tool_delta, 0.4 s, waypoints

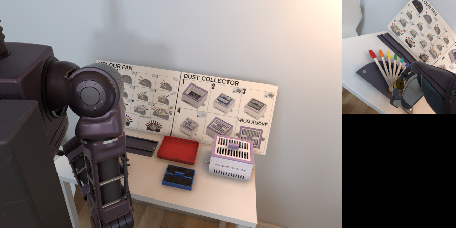R -247 684 671, 0 100 0, 25 0 97, 12, tips 14 22 91, 14 56 92, 5 37 53, -9 35 48, -18 35 43. Base. Camera 722, 3 55 84, 100 -5 0

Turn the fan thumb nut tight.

R501502500501500409505t500496500i500505500m500499503r500500502l500500502 B500500500
